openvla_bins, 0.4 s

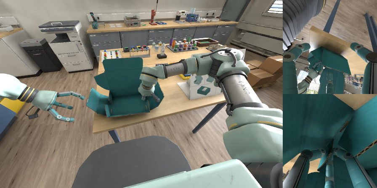R 24 13 635, -6 40 92, -99 10 -10, 0, tips 0 -10 145, 4 3 145, -6 3 145. L -348 73 487, 57 42 70, -79 6 61, 112, tips 0 65 147, 54 -32 147, -56 -32 147. Base. Head -11 46. Camera 512, 0 -70 -72

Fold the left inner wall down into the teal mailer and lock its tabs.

128 128 128 128 128 128 34 128 128 128 128 128 128 128 128 128 128 144 146 128 128 128 195 128 126 128 132 126 128 126 126 128 128 128 128 128 128
